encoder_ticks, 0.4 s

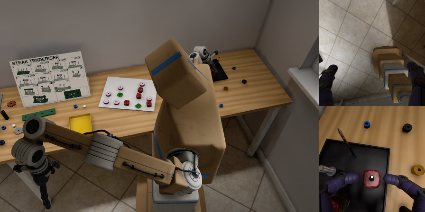R joints -28 20 97 70 26 -75 130, -302 -712 83, -55 -21 -81, -35 94 0, 38, tips 0 -27 130, 0 27 131. L joints 130 1 -147 47 -84 64 -152, 482 256 421, 0 0 -100, 0 -100 0, 126, tips 0 75 146, 0 -74 147. Torso joints 591. Base. Camera 124 649 1336, -2 -64 -77, -100 2 1
1727,2272,3147,2844,2346,1191,3528,38,0,-27,130,0,27,131,3522,2057,376,2586,1091,2781,322,126,0,75,146,0,-74,147,591,0,0,2048

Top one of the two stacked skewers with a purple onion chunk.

1677,2243,3103,3049,2388,1024,3481,41,0,-29,130,0,28,131,3522,2056,374,2585,1092,2783,322,126,0,75,146,0,-74,147,591,0,0,2048
